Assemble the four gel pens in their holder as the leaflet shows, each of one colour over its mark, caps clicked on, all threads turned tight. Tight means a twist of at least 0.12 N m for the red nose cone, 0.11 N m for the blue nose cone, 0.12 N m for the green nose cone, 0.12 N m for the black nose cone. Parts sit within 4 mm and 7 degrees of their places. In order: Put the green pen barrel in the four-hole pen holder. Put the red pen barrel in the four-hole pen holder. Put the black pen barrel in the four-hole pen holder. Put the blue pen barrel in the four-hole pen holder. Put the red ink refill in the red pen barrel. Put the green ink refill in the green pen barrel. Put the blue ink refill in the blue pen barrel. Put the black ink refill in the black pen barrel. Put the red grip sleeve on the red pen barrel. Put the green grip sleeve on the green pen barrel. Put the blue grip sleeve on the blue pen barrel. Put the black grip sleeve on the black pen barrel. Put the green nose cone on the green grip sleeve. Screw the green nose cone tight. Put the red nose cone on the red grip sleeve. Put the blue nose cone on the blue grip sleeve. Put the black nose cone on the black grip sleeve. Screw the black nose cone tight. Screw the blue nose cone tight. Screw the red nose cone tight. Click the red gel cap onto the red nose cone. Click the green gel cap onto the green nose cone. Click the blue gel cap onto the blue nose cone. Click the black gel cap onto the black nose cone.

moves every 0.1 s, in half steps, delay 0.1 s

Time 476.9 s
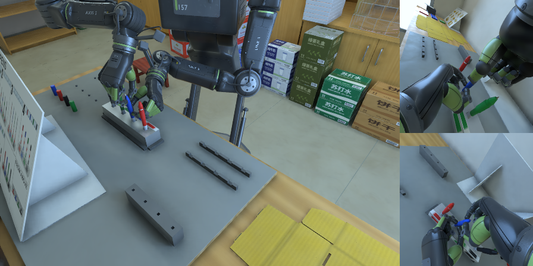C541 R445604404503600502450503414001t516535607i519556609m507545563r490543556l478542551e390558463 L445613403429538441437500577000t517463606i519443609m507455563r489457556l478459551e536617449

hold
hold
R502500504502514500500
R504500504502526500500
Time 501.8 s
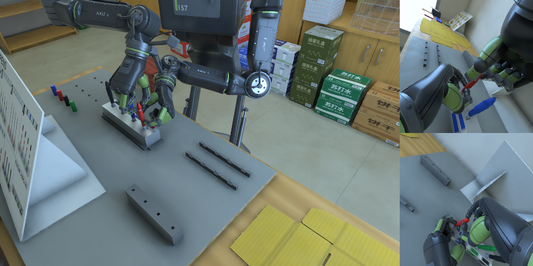C541 R454603394504600500445502416006t520531607i518560608m507545562r490543556l478542551e400553453 L455613393432538438433500574001t518465606i518444609m506455563r490457555l478458551e543618446

Rt499501500m500499505r500498504l500498503
R502498500500480500500t498501500i500501500m500498507l501497504
R504500498500438500500i500501500m500498508r500499506l501499503
R502500498500404498500m500500506l501500502e446490548
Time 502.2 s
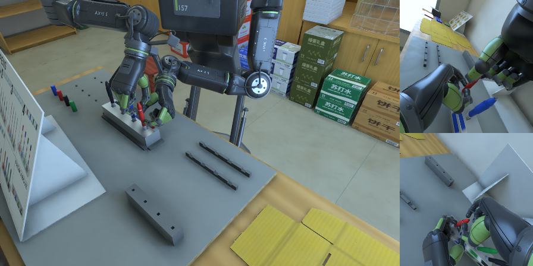C541 R454603393504600501455503411006t519531607i518562608m507543568r490541559l478540554e399553454 L455613393432538438433500574001t518465606i518444608m506455563r490457555l478458551e543618446

R502498500498394498500t499500500r500499504l500500502 Le499498492
R502496500496398496500r500500502
R502496500496408496500r500500502l500500502e471492532 L500498502500500500500
R502496498494418496500m500500501r500500502
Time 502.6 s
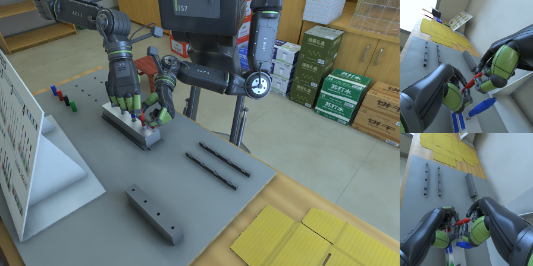C541 R455604393503600503528502404007t518531607i518563608m507544573r490541564l478540556e389551463 L455614393432538438433500574001t518465606i518444608m506455563r490457555l478458551e544617445

R504496498494422496500l500500502
R504498500496422496500
R504496500496420496500l501500501 Lt501489495i503513491
R504496500496414498500m500500501e532552472
